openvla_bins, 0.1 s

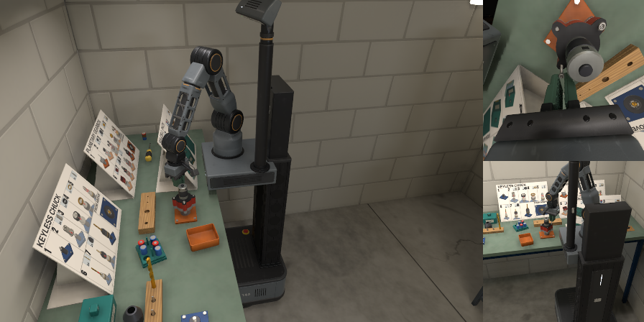R -259 92 1313, -1 84 54, -44 48 -76, 8. Base. Camera 915, 1 -84 -54

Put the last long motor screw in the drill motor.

128 130 129 128 128 128 0 128 128 128
